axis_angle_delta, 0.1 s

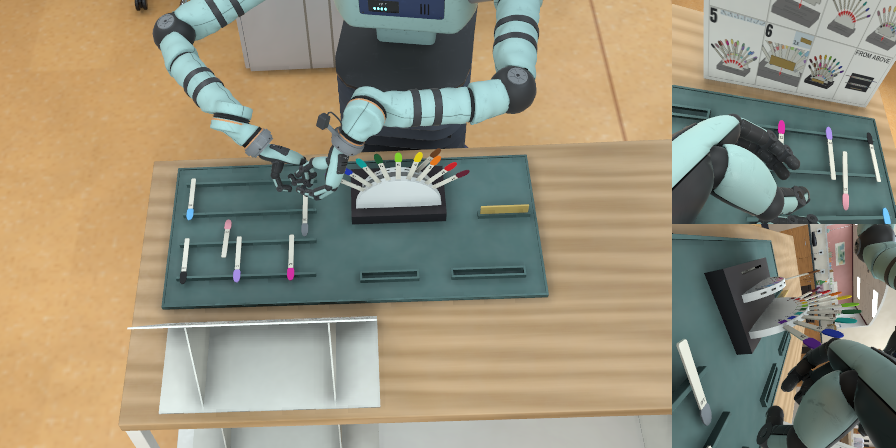R 539 -162 105, 53 23 -82, -15 97 18, 10, tips 15 24 91, 15 55 92, 5 36 62. L 570 -139 186, -3 -86 -51, -73 -33 60, 16, tips 13 -25 104, 20 -53 105, 5 -54 105. Base. Camera 1625 192 1605, -56 -14 -82, -17 98 -6

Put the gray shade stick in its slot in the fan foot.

right position: -0.3 0.4 -1.5; rotation: -0.35 0.93 0.11 13.7; gripper: 1.0; thumb: 0.0 -0.1 0.0; index: 0.0 0.0 0.0; middle: 0.0 0.0 0.0
left position: 0.0 0.0 0.0; gripper: 1.6; thumb: 0.0 0.0 -0.1; index: 0.0 0.0 0.0; middle: 0.0 0.0 0.0
base: 0.0 0.0 0.0
